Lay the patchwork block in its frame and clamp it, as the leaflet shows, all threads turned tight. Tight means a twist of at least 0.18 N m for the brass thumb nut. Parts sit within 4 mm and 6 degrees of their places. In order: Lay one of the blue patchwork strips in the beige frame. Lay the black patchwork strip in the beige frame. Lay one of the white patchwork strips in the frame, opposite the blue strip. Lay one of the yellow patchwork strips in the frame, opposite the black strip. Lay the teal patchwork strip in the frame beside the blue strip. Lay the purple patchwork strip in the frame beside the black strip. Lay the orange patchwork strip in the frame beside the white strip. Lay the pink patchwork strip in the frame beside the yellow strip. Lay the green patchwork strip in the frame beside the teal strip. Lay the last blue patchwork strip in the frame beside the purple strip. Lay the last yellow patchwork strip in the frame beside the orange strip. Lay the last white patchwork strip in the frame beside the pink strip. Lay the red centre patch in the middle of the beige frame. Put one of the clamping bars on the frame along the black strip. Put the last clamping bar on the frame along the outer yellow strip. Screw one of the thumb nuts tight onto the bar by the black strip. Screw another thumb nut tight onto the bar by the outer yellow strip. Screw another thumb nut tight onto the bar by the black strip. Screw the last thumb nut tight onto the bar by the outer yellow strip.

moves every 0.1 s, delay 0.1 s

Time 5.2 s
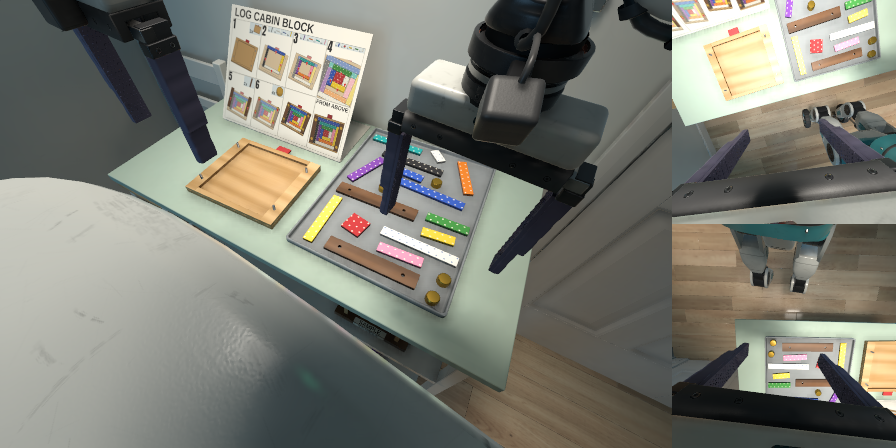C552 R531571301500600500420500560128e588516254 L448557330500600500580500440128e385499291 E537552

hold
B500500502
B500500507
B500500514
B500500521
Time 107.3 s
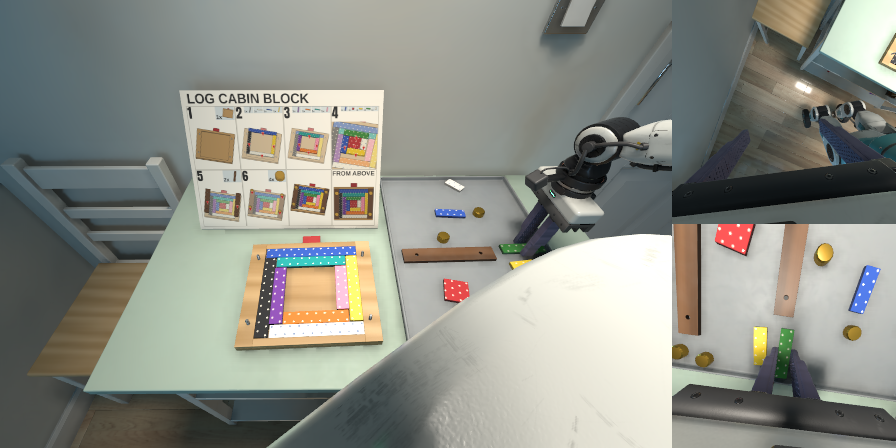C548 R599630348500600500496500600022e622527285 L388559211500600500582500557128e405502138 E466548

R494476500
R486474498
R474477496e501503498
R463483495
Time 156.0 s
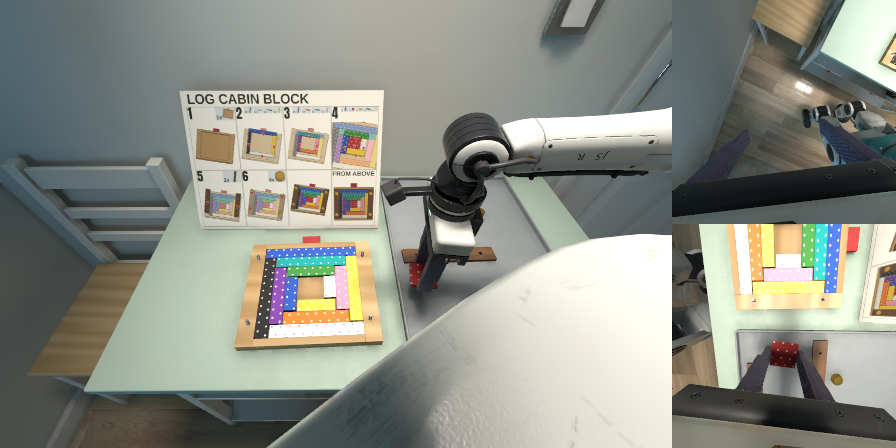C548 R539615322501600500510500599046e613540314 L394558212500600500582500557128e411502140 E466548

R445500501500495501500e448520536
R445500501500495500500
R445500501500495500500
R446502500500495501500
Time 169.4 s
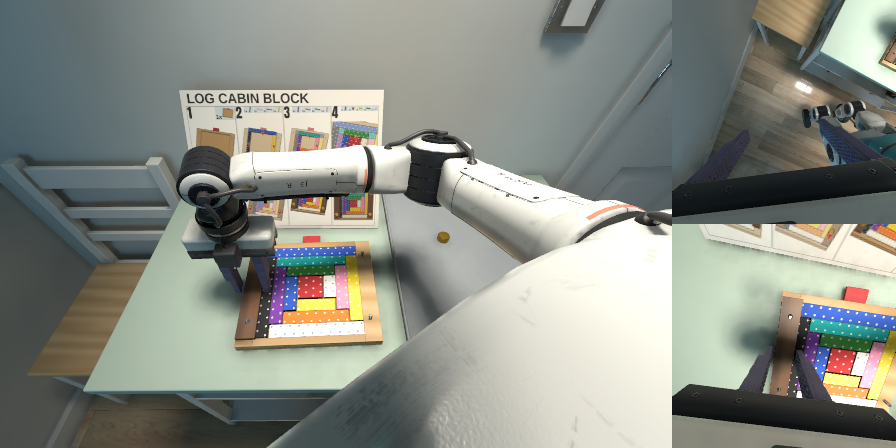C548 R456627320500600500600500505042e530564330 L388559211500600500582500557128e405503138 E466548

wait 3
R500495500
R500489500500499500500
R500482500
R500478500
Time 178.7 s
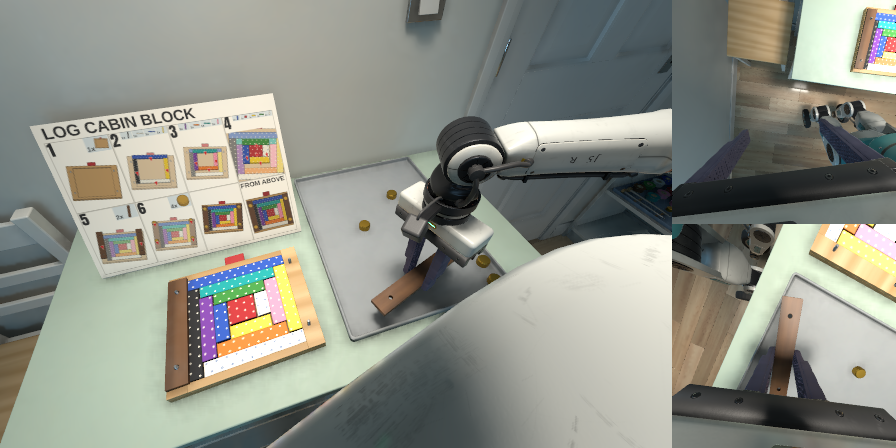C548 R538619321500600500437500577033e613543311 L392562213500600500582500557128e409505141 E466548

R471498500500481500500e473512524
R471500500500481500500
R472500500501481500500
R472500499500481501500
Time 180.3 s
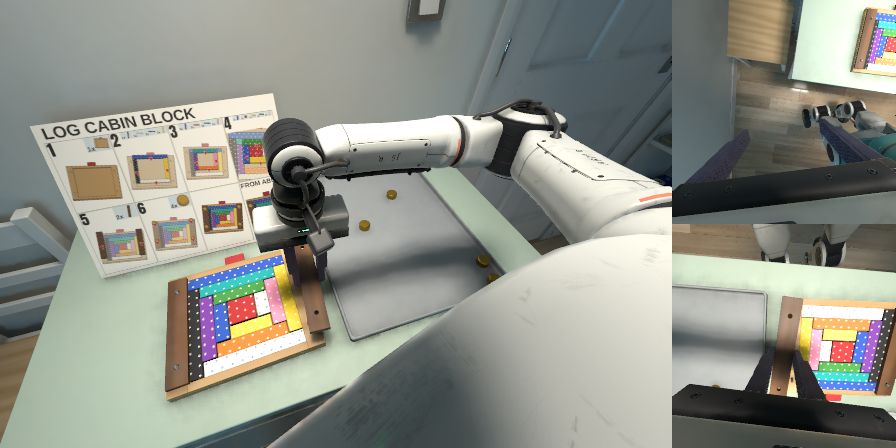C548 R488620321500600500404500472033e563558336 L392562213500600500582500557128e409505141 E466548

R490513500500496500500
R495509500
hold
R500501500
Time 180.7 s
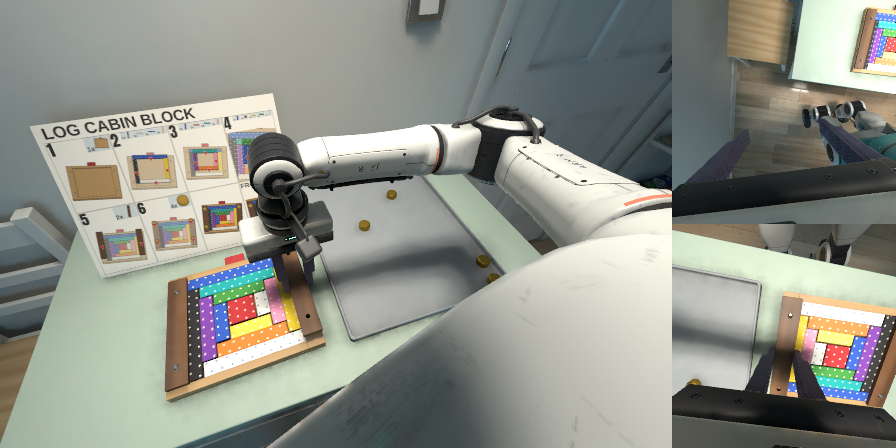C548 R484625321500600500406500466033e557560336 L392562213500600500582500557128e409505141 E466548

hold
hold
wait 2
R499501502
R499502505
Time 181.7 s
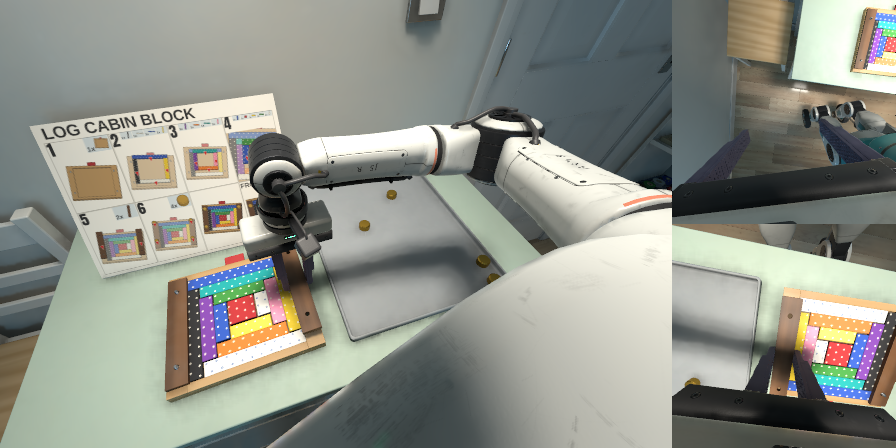C548 R483626322500600500406500466033e557561335 L392562213500600500582500557128e409505141 E466548

R500506500
R500508500
R500511500
R500513500
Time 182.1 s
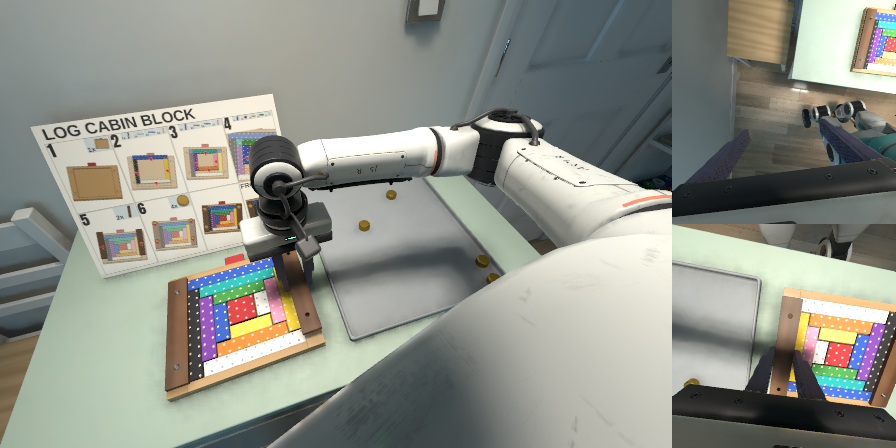C548 R483626322500600500406500466033e557561336 L392562213500600500582500557128e409506141 E466548

hold
hold
R500504500
R500497499
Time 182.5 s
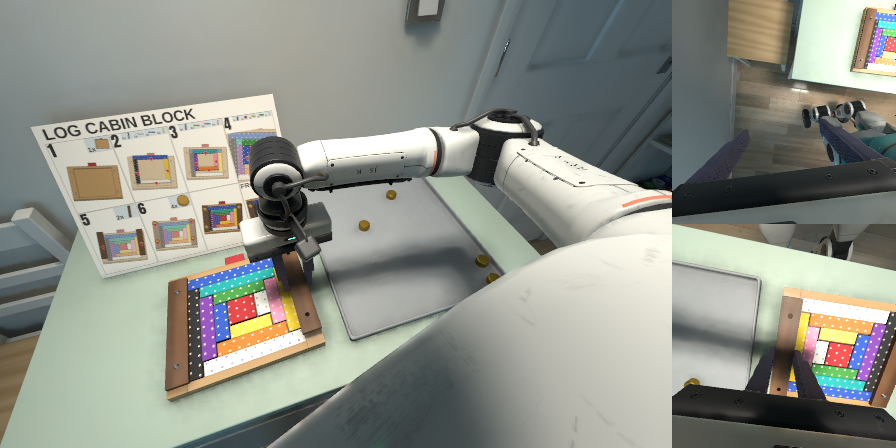C548 R483626323500600500406500466033e557561336 L392562213500600500582500557128e408506141 E466548

R500495498
R501496497
R501499496
R501500496
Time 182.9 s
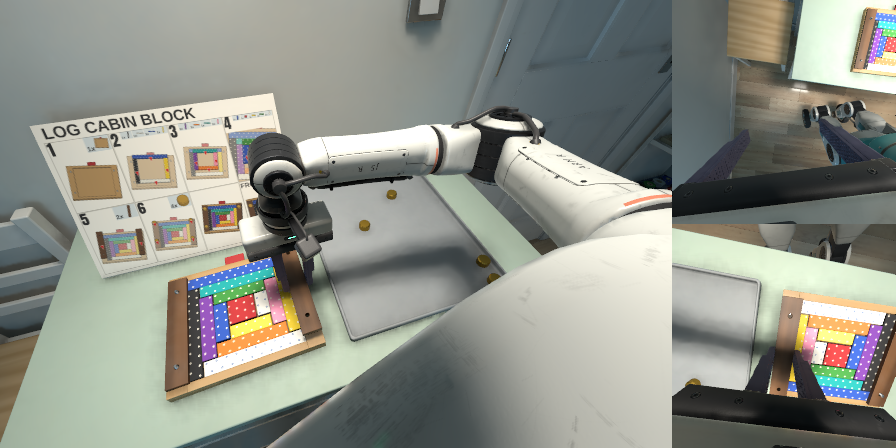C548 R484625321500600500406500466033e557560336 L392561213500600500582500557128e409505141 E466548

hold
hold
hold
R500501500
R500502500
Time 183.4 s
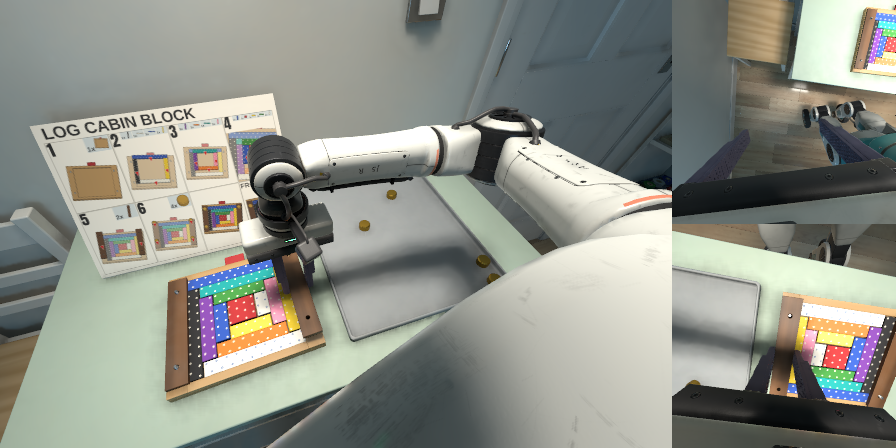C548 R484625320500600500406500466033e557561336 L392562213500600500582500557128e409505141 E466548

R500503500
R500504500
R500504500
R500504500
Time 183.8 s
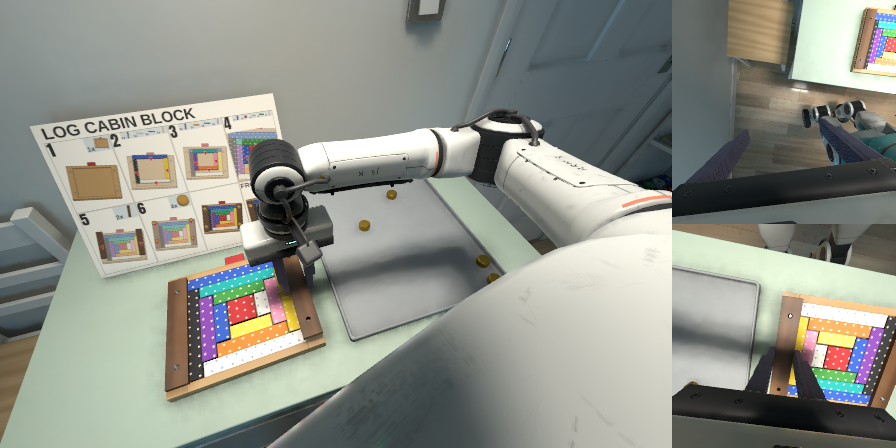C548 R484627320500600500406500466033e557561335 L392562213500600500582500557128e409505141 E466548

R500505500
R500505500
R500504500
R500504500
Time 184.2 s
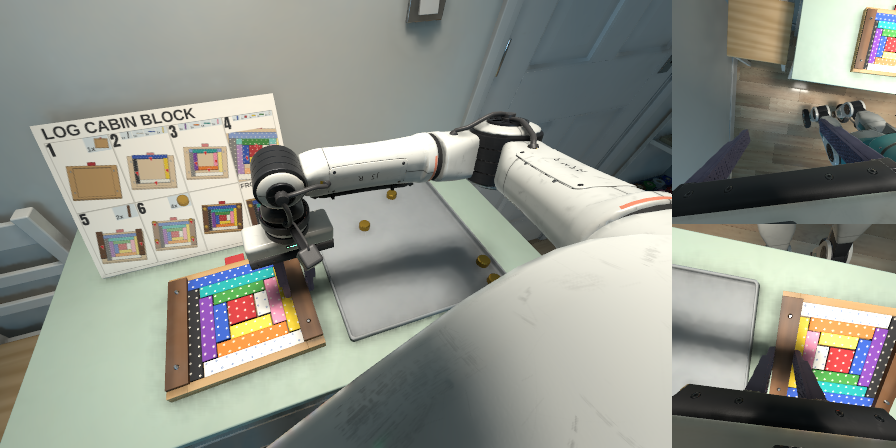C548 R484629320500600500406500466033e558562335 L392562213500600500582500557128e409505141 E466548

R500504500
hold
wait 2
R500500500500500500510
R500500500500500500509
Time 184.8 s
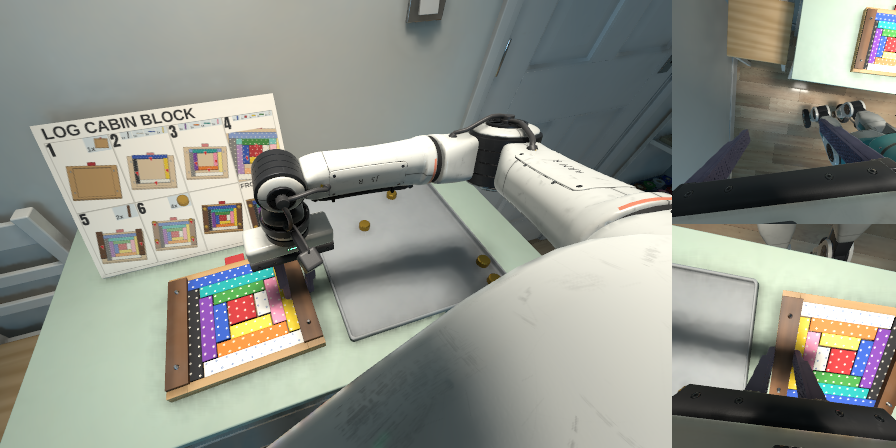C548 R484630320500600500406500466033e558563335 L392562213500600500582500557128e409506141 E466548

hold
hold
hold
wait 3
R500492500
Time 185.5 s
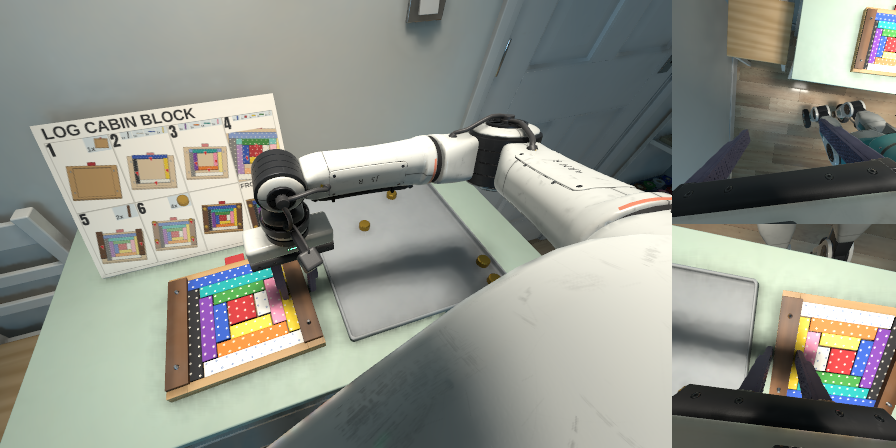C548 R484630320500600500406500466042e558563335 L392562213500600500582500557128e409506141 E466548

R501484502
R506479507
R511478514500501500500
R520483525
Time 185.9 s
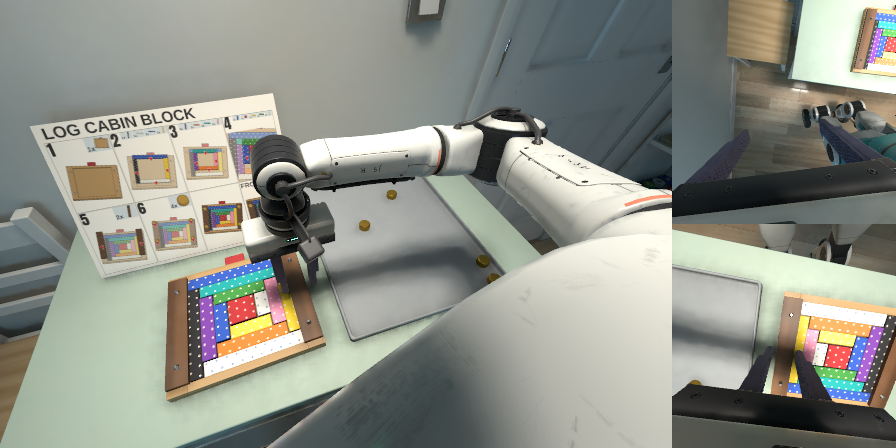C548 R485624322500600500406500466042e559560336 L392562213500600500582500557128e409506141 E466548

R526489534500501500497
R530495539
R532498541
R533500542
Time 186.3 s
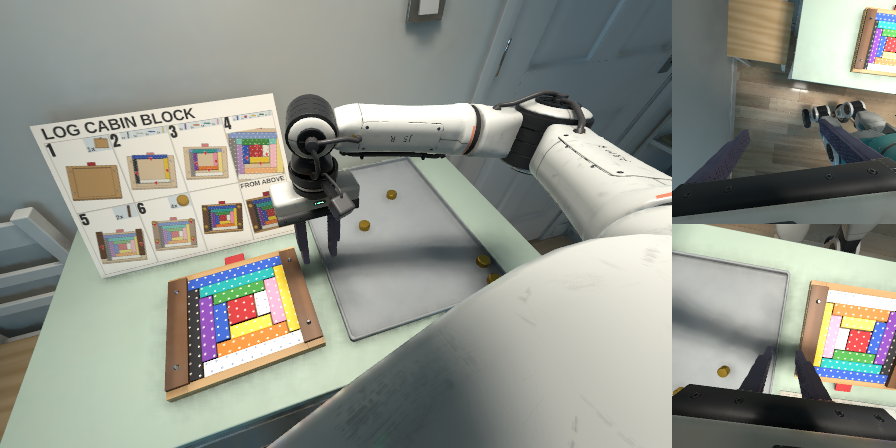C548 R495619335500600500406500467042e571555335 L392562213500600500582500557128e409506141 E466548

R533501542500501499495
R532502541
R530503539501501500500
R526508534
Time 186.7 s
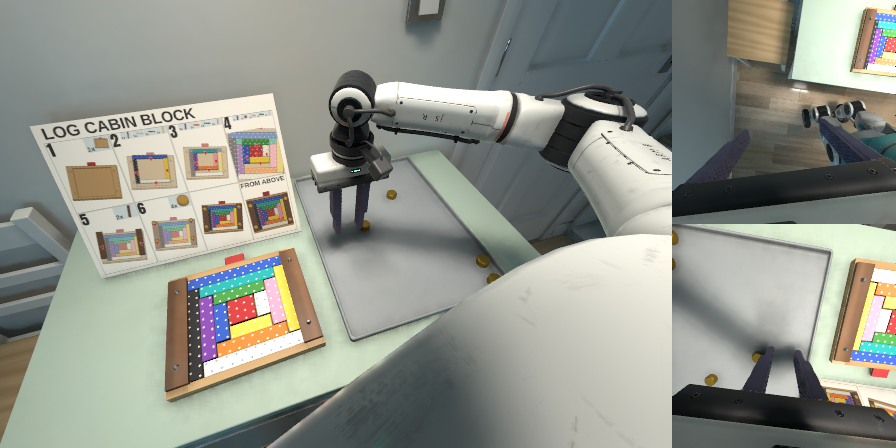C548 R510619353500600499405500468037e581553332 L392562213500600500582500557128e409506141 E466548

R520513526
R511515514
R504515505
R501510501e500500500
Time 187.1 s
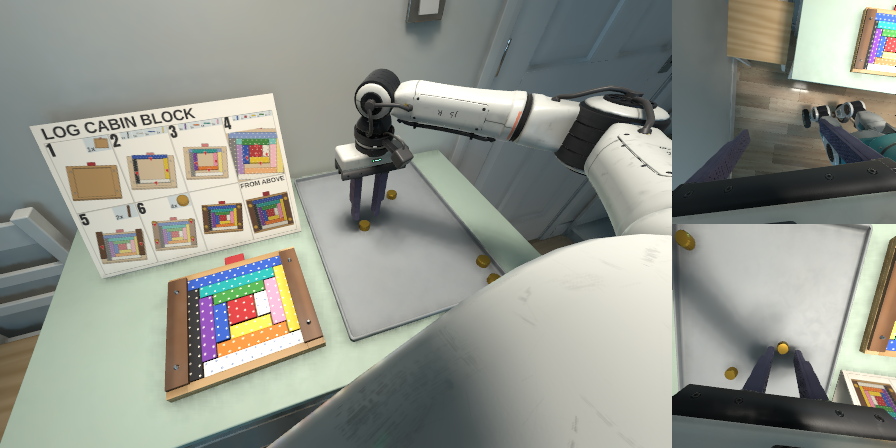C548 R518624364500600500405500469037e585553331 L392562213500600500582500557128e409506141 E466548

R500504500e499497501
R500501501500501500500
R500500500
hold
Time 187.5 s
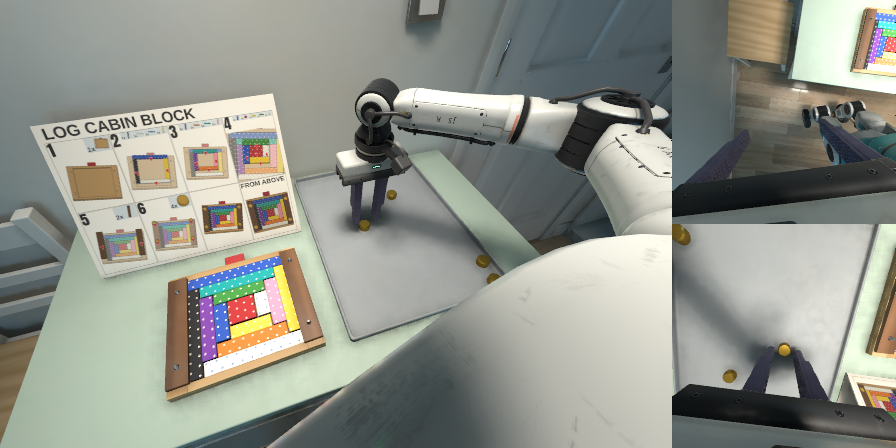C548 R519626365500600500405500469037e585553331 L392562213500600500582500557128e409506141 E466548

hold
R500500500
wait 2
R500504499
R500508499
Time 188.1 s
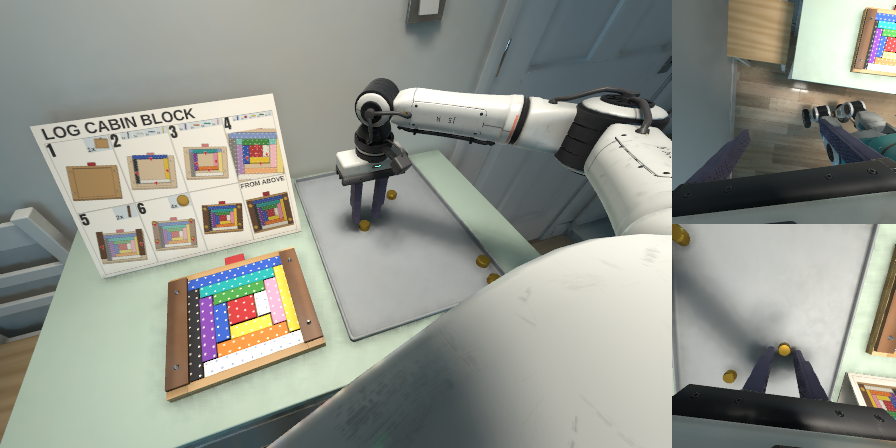C548 R518627365500600500405500469037e585553331 L392562213500600500582500557128e409506141 E466548

R500511499
R500512499
R500511500
R500509500
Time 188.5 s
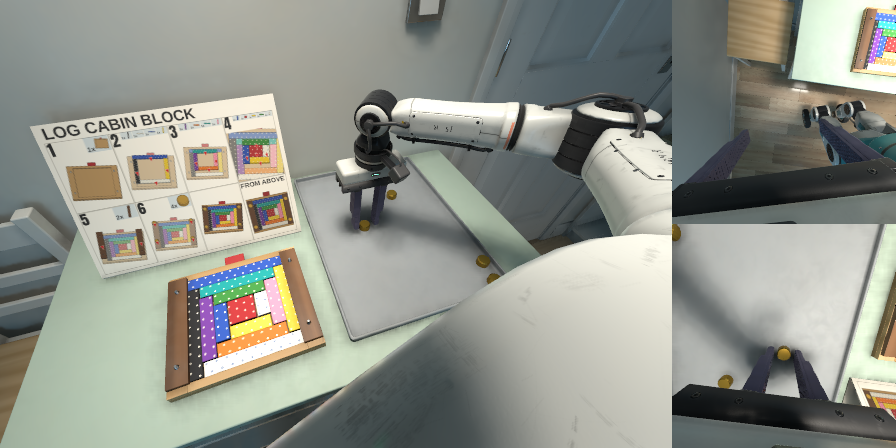C548 R519631364500600500405500469037e585555331 L392562213500600500582500557128e409506141 E466548

R500506500
hold
hold
R500499500500500500463
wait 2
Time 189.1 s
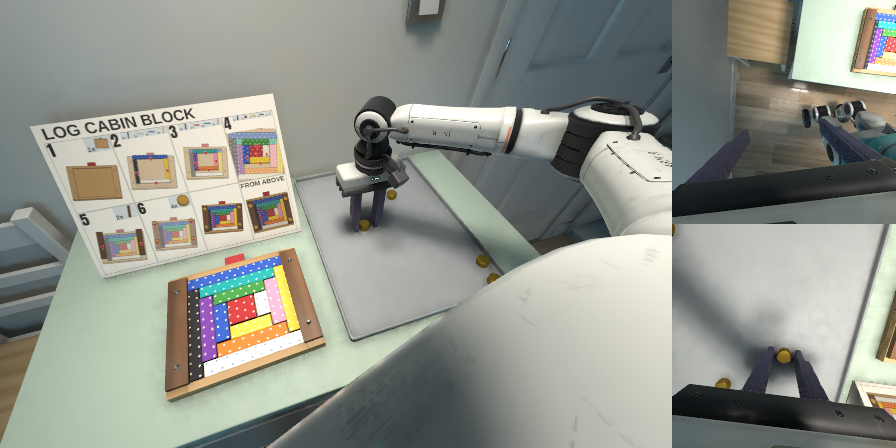C548 R519633364500600500405500469037e585556330 L392562213500600500582500557128e409506141 E466548

hold
hold
hold
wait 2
R500492500
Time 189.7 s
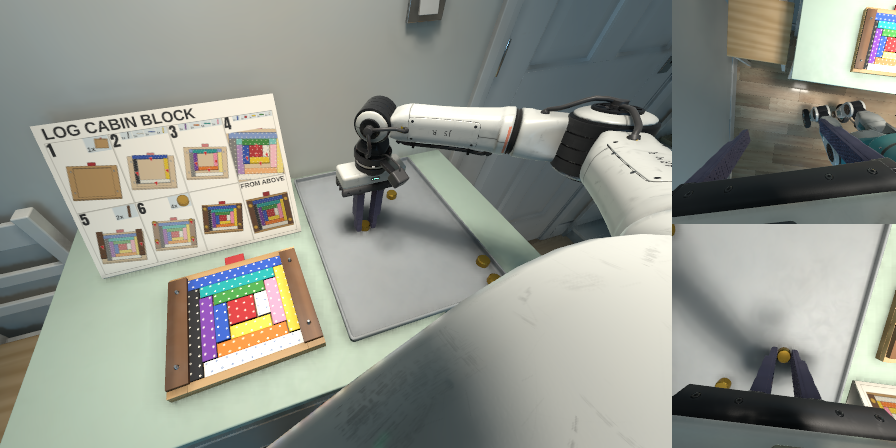C548 R519633364500600500405500469024e585555330 L392562213500600500582500557128e409506141 E466548

R499483499500499500500
R495476496500497500500
R491474491500494500500
R483476484500491500500
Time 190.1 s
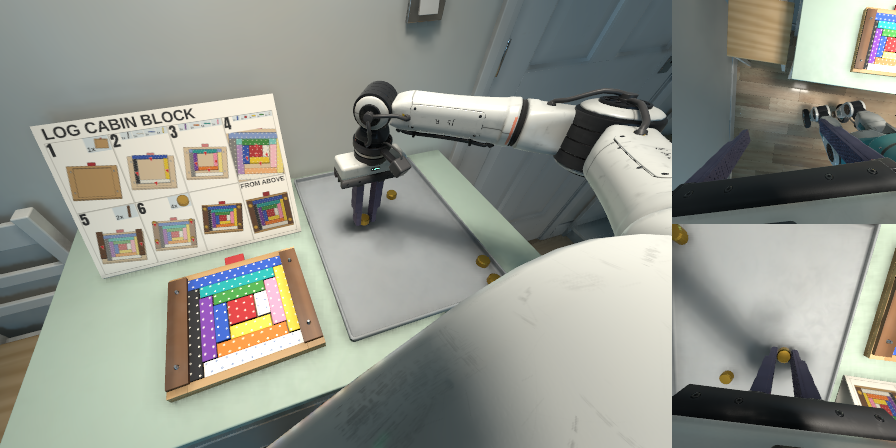C548 R517625363500600500406500466024e585554331 L392562213500600500582500557128e409506141 E466548

R475481477500489500500
R467489470500488500500
R462496465499487500500
R461499463499486500500
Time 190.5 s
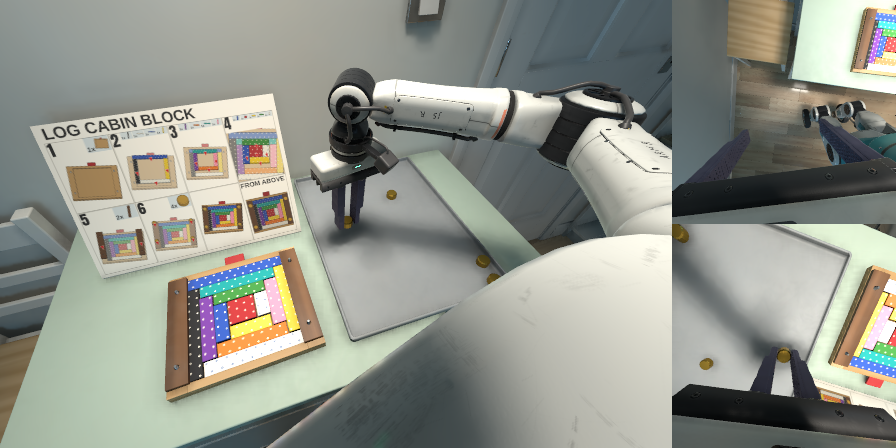C548 R505619352500600500413500451024e580552333 L392562213500600500582500557128e409506141 E466548

R461500464500486500500
R461500464500486500500
R461500464500486500500
R461500463499486501500
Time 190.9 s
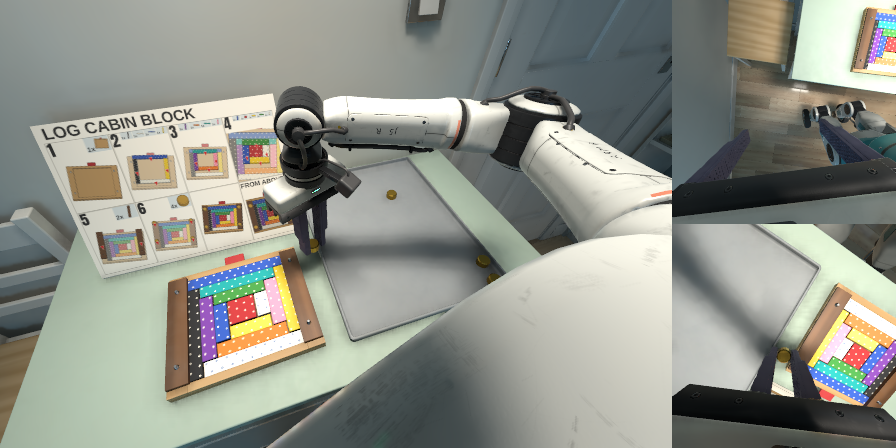C548 R488619336500600500425501433024e565555336 L392562213500600500582500557128e409506141 E466548

R461500463499486501500
R461500464500486500500
R461500464500486500500
R461500464500486501500
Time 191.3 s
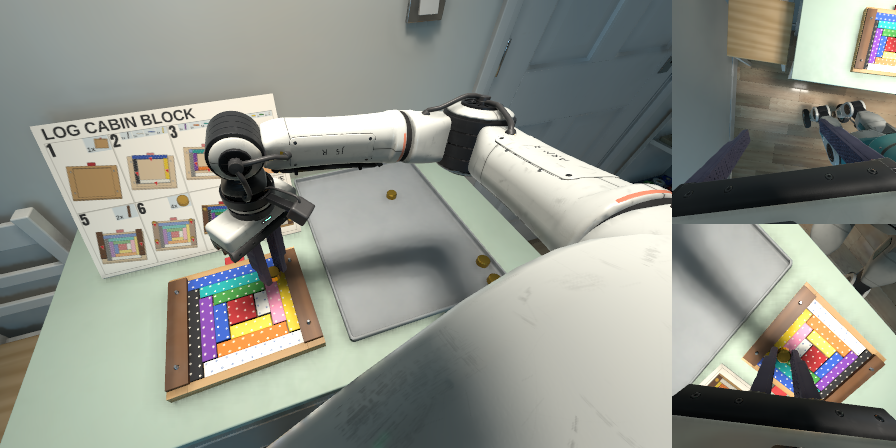C548 R471619320501600500441500419024e547557336 L392562213500600500582500557128e409505141 E466548

R461499464500486501500
R461499464500486501500
R461500464500486500500
R460501464500486501500
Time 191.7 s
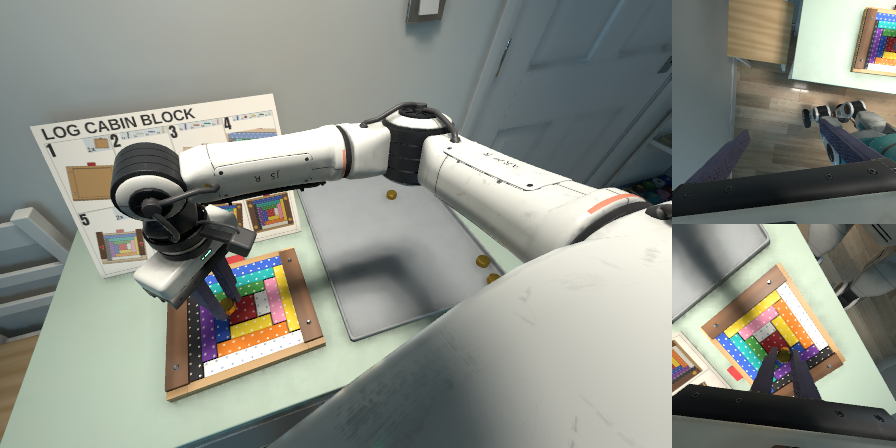C548 R454619304500600500460500408024e527557331 L392562213500600500582500557128e409505141 E466548

R461501464500486501500
R466504468500488501500
R472508474500490501500
R482512483500494501500
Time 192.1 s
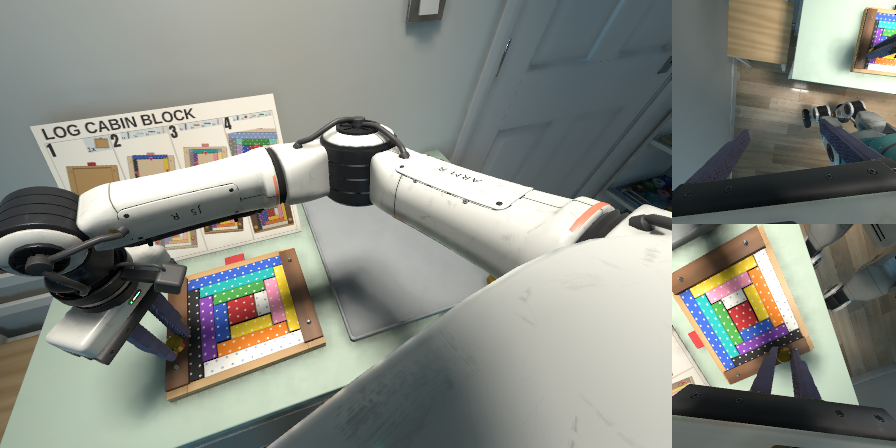C548 R438620290500600500479500402024e508556321 L392562213500600500582500557128e409505141 E466548

R491513492
R497508497
R499503499
R500501500
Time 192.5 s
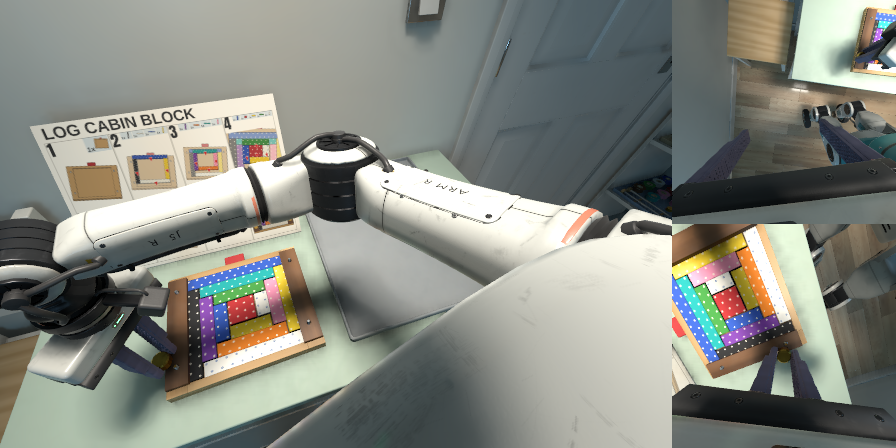C548 R434624286500600500482500402024e503558317 L392562213500600500582500557128e409505141 E466548

hold
hold
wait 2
R506500498
R511501497
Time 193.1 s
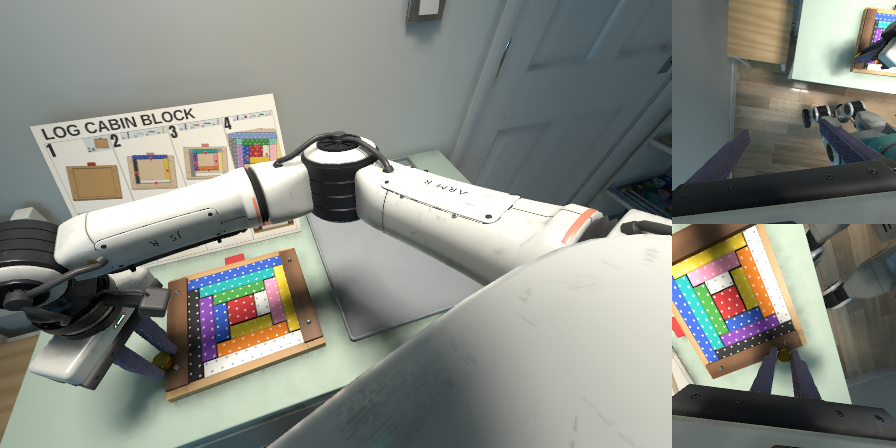C548 R434624286500600500482500402024e503558317 L392562213500600500582500557128e409506141 E466548

R510501498
R507501499499500499500
hold
hold
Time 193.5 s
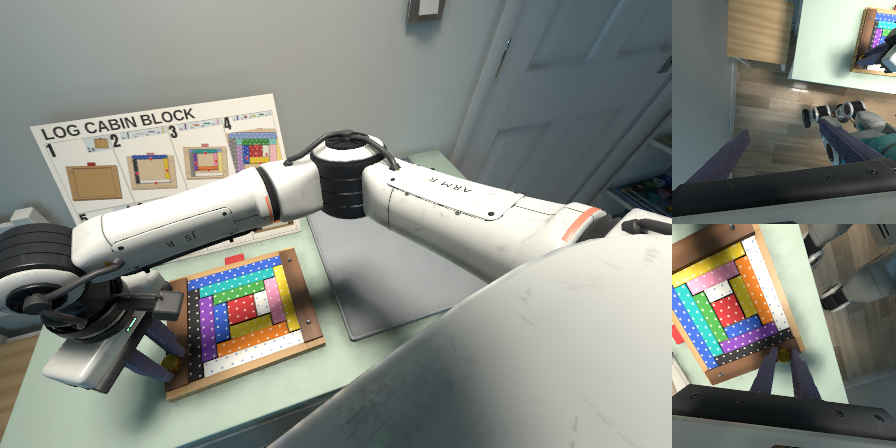C548 R438625285500600500482500402024e506559319 L392562213500600500582500557128e409506141 E466548

R500501500
R500503500
R500504500
R500503500
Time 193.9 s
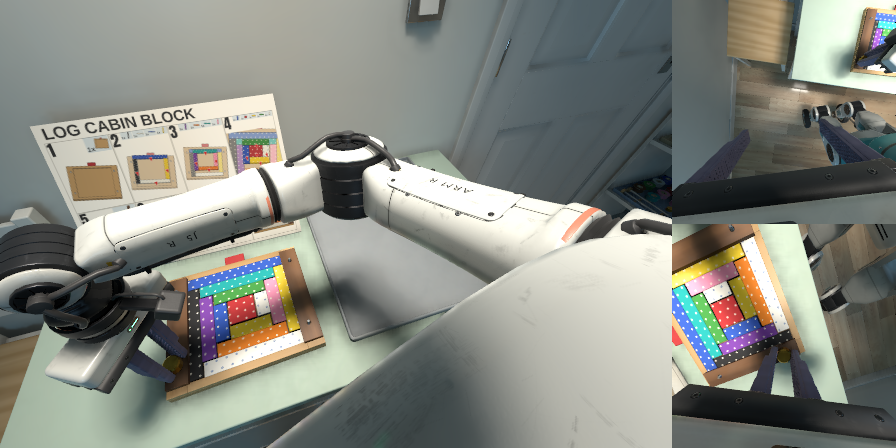C548 R439626285500600500482500402024e506559318 L392562213500600500582500557128e409506141 E466548

hold
hold
R500501500500522500500
R500501500500545500500
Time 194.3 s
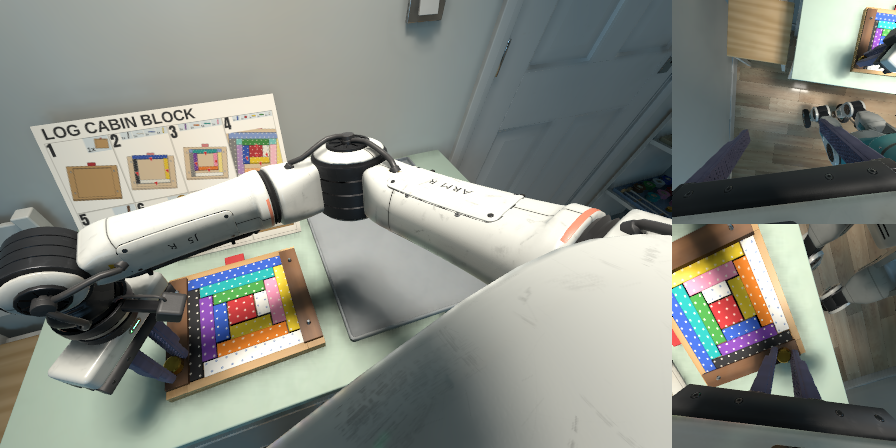C548 R439626285500600500478500402024e506559318 L392562213500600500582500557128e409506141 E466548

R500501500500554500500
R500501500500555500500e501511497
R500501500500555500500
R500501500500555500500
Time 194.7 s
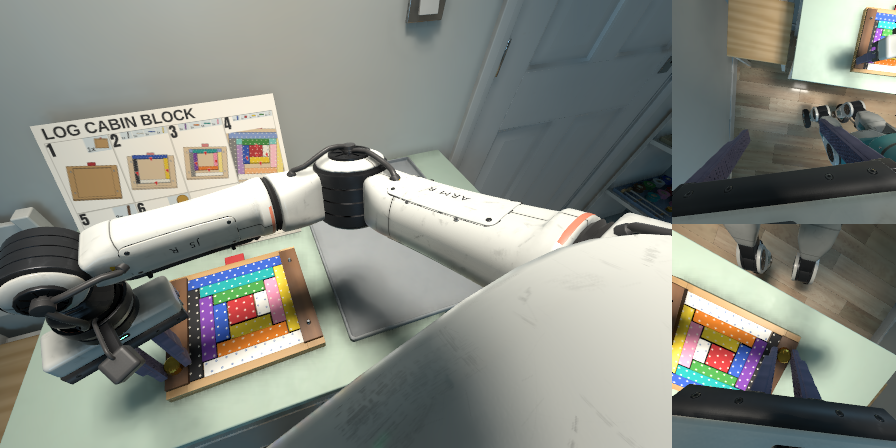C548 R439626285500600500415500448024e506562318 L392562213500600500582500557128e409506141 E466548

R500501500500555500500
R501501500500554500500e501513495
R501501500500554500500
R501501500500555500500
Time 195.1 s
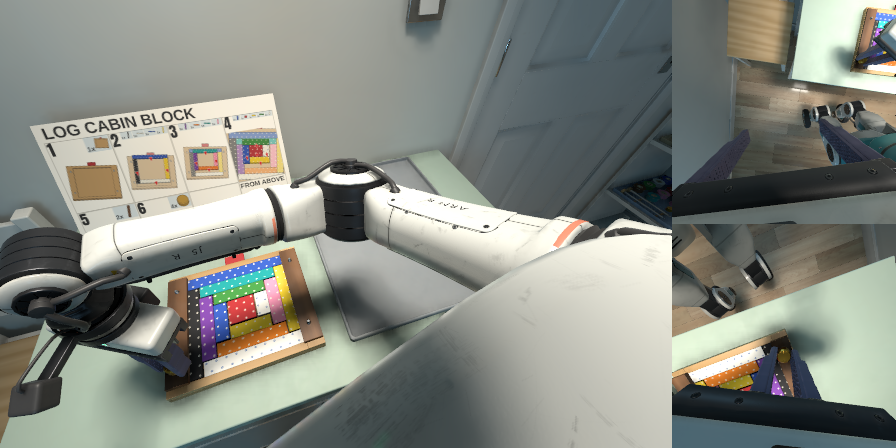C548 R439626285500600500404500527024e507567316 L392562213500600500582500557128e409506141 E466548

R501501500500555500500
R501501500500554500500e500504498
R501501500500554500500
R501501500500555500500e500501500
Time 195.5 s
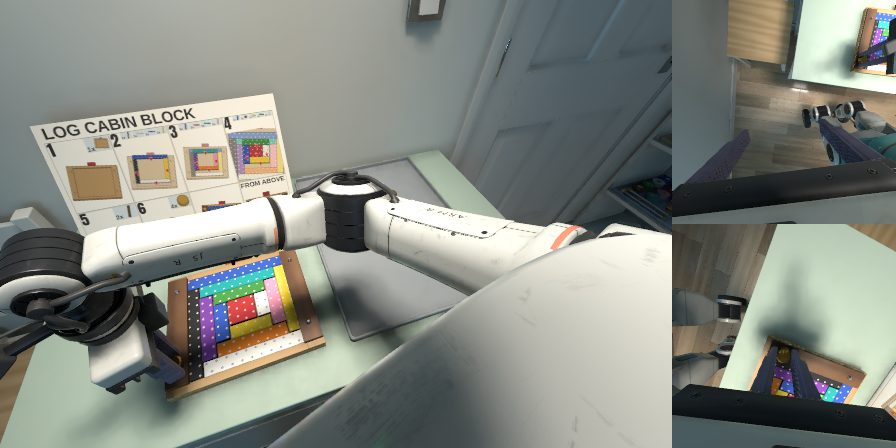C548 R438626285500600500454500589024e507570314 L392562213500600500582500557128e409505141 E466548

R501501500500555500500e500499501
R501501500500554500500
R501501500500554500500e500499500
R501501500500555500500
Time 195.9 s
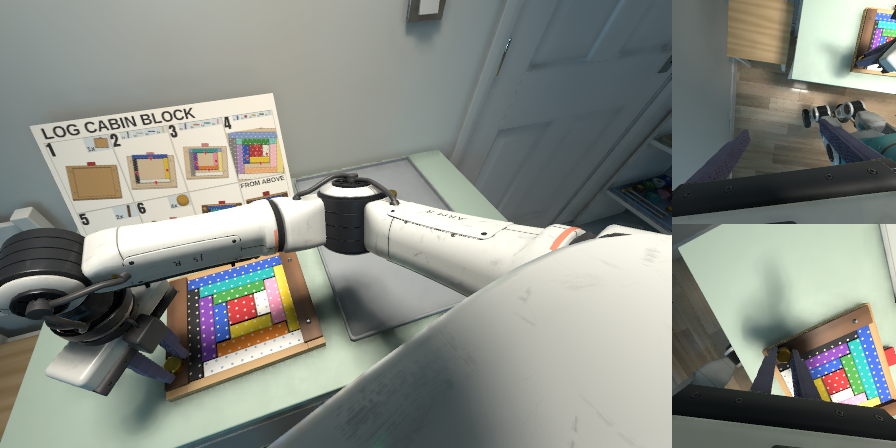C548 R438626285500600500534500594024e507571314 L392562213500600500582500557128e409505141 E466548

R501501500499555500500e500498501
R501501500499555500500
R501501499500554500500e500503499
R501501499500554500500e500499501
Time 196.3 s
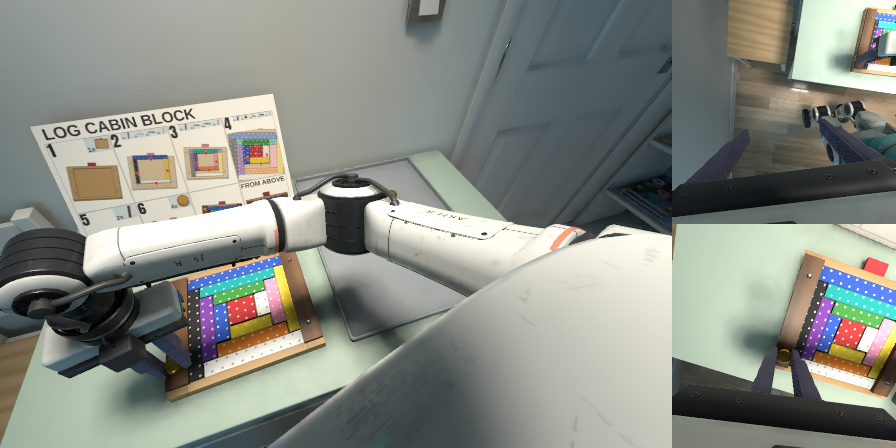C548 R439626285500600500592500539024e507571314 L392562213500600500582500557128e409506141 E466548

R501501499499554500500
R501501499499555500500
R501501499500555500500
R501501499500551500510
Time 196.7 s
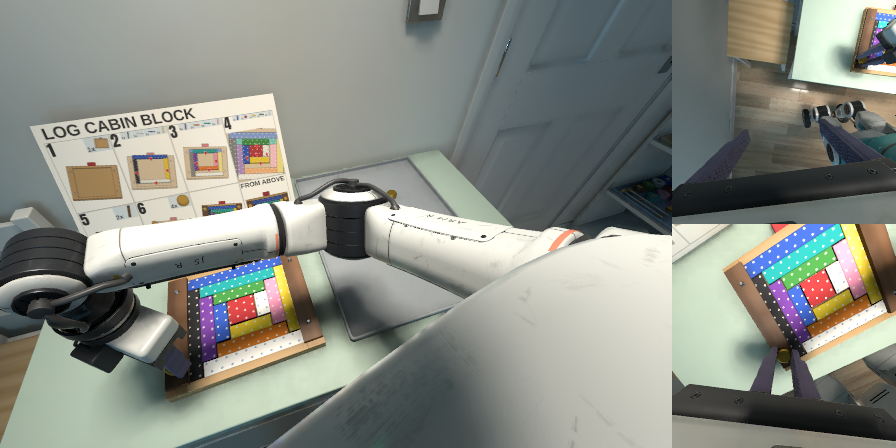C548 R439626285500600500591500459024e507572313 L392562213500600500582500557128e409506141 E466548

R500501499500531500500
R500501500500511500500
hold
hold
